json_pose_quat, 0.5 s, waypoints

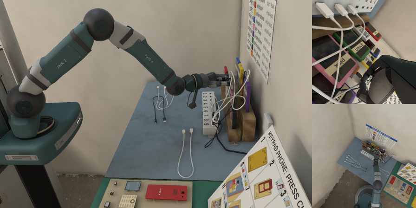R 750 293 195, 98 -20 0, 20 98 -5, 0, tips 17 36 107, 19 50 108, 7 45 63. Base. Camera 611 -655 606, -17 87 -46, 99 13 -11
{"arm": {"position": [0.750, 0.293, 0.195], "rotation": [0.701, 0.052, 0.705, -0.087], "gripper": 0.000, "thumb": [0.017, 0.036, 0.107], "index": [0.019, 0.050, 0.108], "middle": [0.007, 0.045, 0.063]}, "base": [0.000, 0.000, 0.000]}

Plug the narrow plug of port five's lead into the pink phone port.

{"arm": {"position": [0.750, 0.290, 0.190], "rotation": [0.702, 0.072, 0.705, -0.072], "thumb": [0.020, 0.055, 0.094], "index": [0.023, 0.032, 0.093]}}
